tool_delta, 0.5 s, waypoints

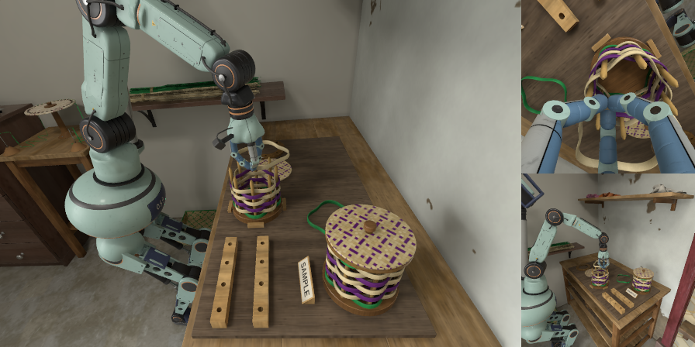R -57 374 594, 5 100 4, -34 -3 94, 1, tips 0 -9 145, 6 4 145, -9 5 146. Base. Camera 591, -5 56 82, 100 9 0

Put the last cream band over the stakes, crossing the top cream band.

R534491506500501500499t499508496i491502496m514487489
